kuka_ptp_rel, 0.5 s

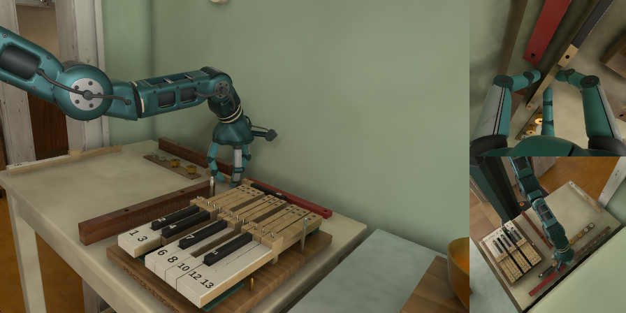R joints 51 53 45 8 -59 167, 486 -477 18, 0 0 -100, -77 64 0, 29, tips 0 -24 152, 20 11 152, -20 11 152. Torso joints 639. Base. Camera -321 -524 358, 94 5 -33, 7 -100 6

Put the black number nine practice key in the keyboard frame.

PTP_REL {A1 -0.05, A2 0.09, A3 -0.26, A4 -0.02, A5 0.17, A6 0.03}
GRIP(25.8)
SET_thumb({thumb_x 0.0, thumb_y 6.0, thumb_z 0.9})
